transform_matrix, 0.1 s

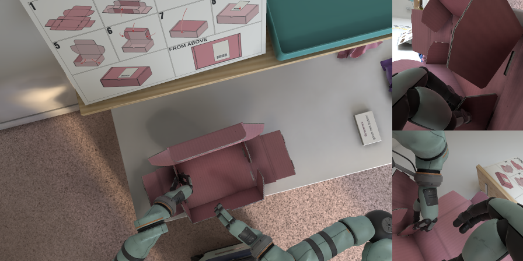R 497 5 144, 52 23 -82, 66 50 56, 53, tips 13 7 104, 18 72 105, 4 72 105. L 621 111 49, 58 3 -81, -6 100 -1, 0, tips 12 -33 104, 18 -41 105, 3 -42 105. Base. Camera 647 51 1184, 9 -2 -100, -25 -97 0
right matrix: -0.540 0.659 0.523 0.497 0.834 0.500 0.231 0.005 -0.110 0.561 -0.820 0.144; gripper: 0.053; thumb: 0.013 0.007 0.104; index: 0.018 0.072 0.105; middle: 0.004 0.072 0.105
left matrix: -0.810 -0.057 0.583 0.621 -0.051 0.998 0.026 0.111 -0.584 -0.009 -0.812 0.049; gripper: 0.000; thumb: 0.012 -0.033 0.104; index: 0.018 -0.041 0.105; middle: 0.003 -0.042 0.105
base: 0.000 0.000 0.000

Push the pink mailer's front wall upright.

right matrix: -0.575 0.661 0.482 0.484 0.811 0.541 0.225 0.008 -0.112 0.520 -0.847 0.132; thumb: 0.013 0.006 0.104
left matrix: -0.819 -0.056 0.571 0.622 -0.047 0.998 0.030 0.112 -0.572 -0.002 -0.820 0.040; thumb: 0.018 -0.070 0.079; index: 0.014 -0.014 0.088; middle: 0.005 -0.029 0.097
